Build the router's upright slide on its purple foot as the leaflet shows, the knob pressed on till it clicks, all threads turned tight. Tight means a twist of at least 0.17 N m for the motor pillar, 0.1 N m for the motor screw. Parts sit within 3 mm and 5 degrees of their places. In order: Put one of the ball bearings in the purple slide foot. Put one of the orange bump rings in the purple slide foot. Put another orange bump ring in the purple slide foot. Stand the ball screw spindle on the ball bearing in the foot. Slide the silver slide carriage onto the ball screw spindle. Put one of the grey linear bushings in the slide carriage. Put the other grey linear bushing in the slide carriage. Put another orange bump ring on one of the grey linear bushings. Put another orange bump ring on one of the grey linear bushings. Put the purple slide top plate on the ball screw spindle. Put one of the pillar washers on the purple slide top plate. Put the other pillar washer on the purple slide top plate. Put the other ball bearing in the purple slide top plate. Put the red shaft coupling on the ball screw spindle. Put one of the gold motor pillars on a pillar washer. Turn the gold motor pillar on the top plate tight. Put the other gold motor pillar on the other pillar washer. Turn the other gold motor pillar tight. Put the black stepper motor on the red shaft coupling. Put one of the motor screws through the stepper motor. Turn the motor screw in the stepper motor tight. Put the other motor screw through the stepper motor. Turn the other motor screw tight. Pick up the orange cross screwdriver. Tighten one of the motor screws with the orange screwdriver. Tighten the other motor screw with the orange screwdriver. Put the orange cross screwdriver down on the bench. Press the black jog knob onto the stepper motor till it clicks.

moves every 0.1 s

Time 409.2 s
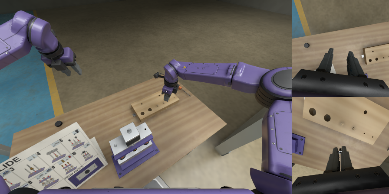C550 R534631358500600501543499590010e591551301 L420582358494594534599500517038e381548269 E500550

R480460462499473500500
R479462461500473499500
R478464460500474499500
R477466459500474500500
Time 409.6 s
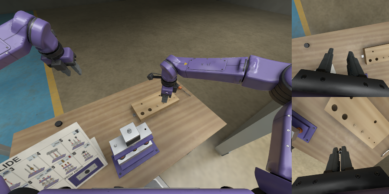C550 R528620346500600501517499599010e593543297 L420582358494594534599500517038e381548269 E500550

R477469457499474500500
R476472455499473500500
R476475454499473500500
R475477453499473500500
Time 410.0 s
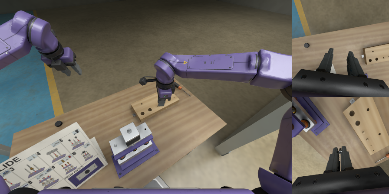C550 R521611333500600501490499599010e593538294 L420582358494594534599500517038e381548269 E500550

R474479452499473500500e492483492
R474480451499473500500
R474481451500473500500
R474482451500474500500
